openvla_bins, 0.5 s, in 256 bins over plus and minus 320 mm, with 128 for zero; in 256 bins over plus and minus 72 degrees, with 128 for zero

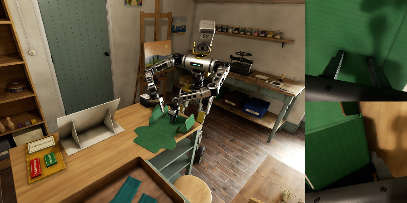R 59 85 1464, 29 93 24, -75 7 66, 54. L 171 161 1442, -4 88 48, 59 -37 72, 50. Base. Camera 845, 4 -88 -48

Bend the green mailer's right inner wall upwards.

134 111 118 127 127 132 109 128 128 128 128 128 128 116 128 128 128
